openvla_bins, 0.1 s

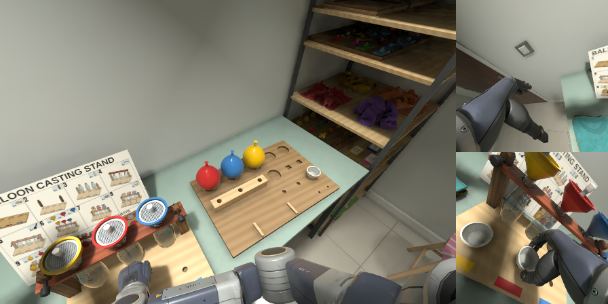R -248 382 558, 0 71 71, -54 -60 60, 53, tips 16 12 125, 23 81 125, 6 80 125, -10 42 56, -22 42 51. L -692 246 180, 0 71 70, 87 34 -35, 96, tips 15 12 123, 21 -106 124, 4 -106 125, -13 -107 122, -28 -104 102. Base. Camera 1548, 0 -71 -70

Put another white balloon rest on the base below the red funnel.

129 130 129 131 128 128 102 128 128 128 128 128 128 128 128 128 128 128 128 128 128 128 128 128 128 128 128 128 255 128 128 128 128 128 128 128 128 128 128 128 128 128 128 128 128 128 128
